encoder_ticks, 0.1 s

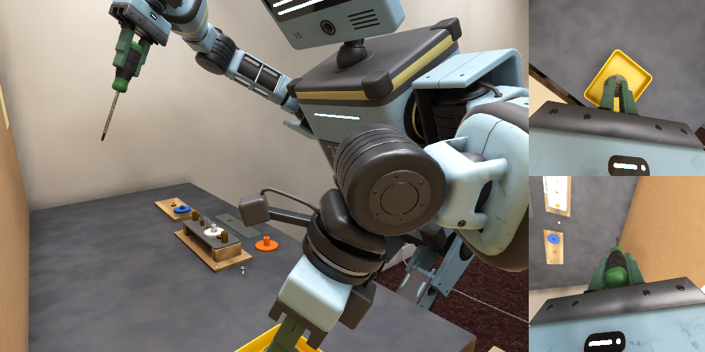R joints 149 18 -83 69 -84 94 -76, 614 -84 376, 40 12 -91, 69 61 39, 29. L joints 96 75 -64 103 -85 71 -26, 525 388 66, 27 -33 -91, -77 -63 0, 10. Torso joints 361. Base. Camera 658 641 322, -41 -88 -25, -91 42 -2
3744,2254,1103,2832,1088,3116,1180,29,3140,2898,1322,3218,1080,2858,1757,10,361,0,0,2048

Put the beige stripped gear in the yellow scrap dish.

3745,2254,1103,2833,1088,3116,1180,1,3113,2899,1313,3217,1070,2827,1749,0,361,0,0,2048
